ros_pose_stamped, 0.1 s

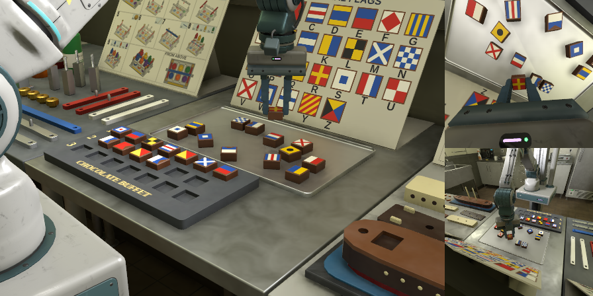R 683 131 67, 1 0 -100, -65 76 0, 29. Camera -62 -542 423, 61 68 -41, 74 -67 -2
pose: {position: {x: 0.6830, y: 0.1312, z: 0.0671}, orientation: {x: -0.349, y: 0.937, z: 0.000, w: 0.005}}
gripper: {position: 0.0287}

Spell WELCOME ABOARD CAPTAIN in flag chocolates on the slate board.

pose: {position: {x: 0.6264, y: 0.1275, z: 0.0744}, orientation: {x: -0.286, y: 0.958, z: 0.000, w: 0.002}}
gripper: {position: 0.0000}
